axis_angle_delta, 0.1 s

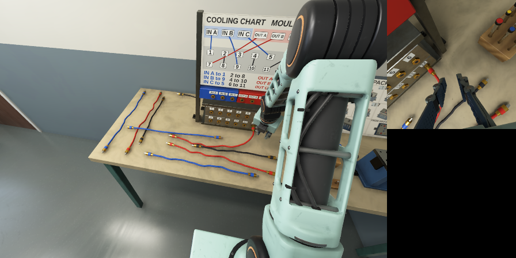R 577 -94 100, 36 -20 -91, -50 -86 -1, 30. Base. Head 10 47. Camera -2 149 695, 67 12 -73, 18 -98 0

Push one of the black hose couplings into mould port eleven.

position: -1.1 -0.8 0.1; rotation: -0.01 0.06 -1.00 9.0
base: 0.0 0.0 0.0
